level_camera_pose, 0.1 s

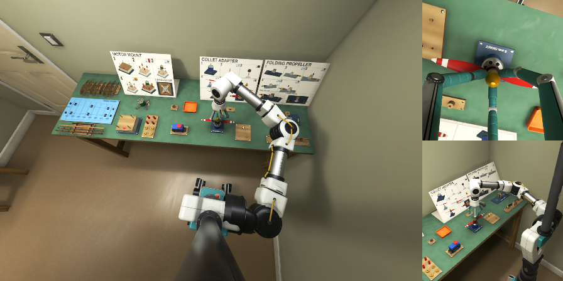R 42 826 469, 0 100 0, -94 0 34, 21, tips 0 -17 199, 15 8 200, -15 9 200. Base. Camera 942, 0 93 36, 100 0 0
R511706367500600500406500534021t500500500i500500500m500500500 B500500500

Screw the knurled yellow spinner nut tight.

R511706367500600500406500533022t500499500i501500500m499500500
